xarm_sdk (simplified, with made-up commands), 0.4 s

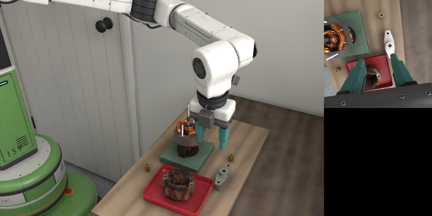R 870 172 157, -4 13 -99, 98 22 -1, 50. Camera 1235 -387 677, -58 61 -54, 74 68 -3
arm.set_servo_cartesian([869.9, 172.1, 157.0, -179.4, -7.7, 102.7])
arm.set_gripper_position(451)

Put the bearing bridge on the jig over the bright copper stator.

arm.set_servo_cartesian([900.1, 191.3, 96.0, -180.1, -0.6, 102.8])
